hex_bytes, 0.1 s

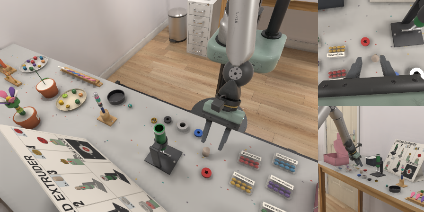R 119 537 319, -28 86 -43, -84 0 55, 44. Camera 611, -7 74 67, 100 9 0

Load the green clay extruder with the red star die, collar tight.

81D8218137988008B199A
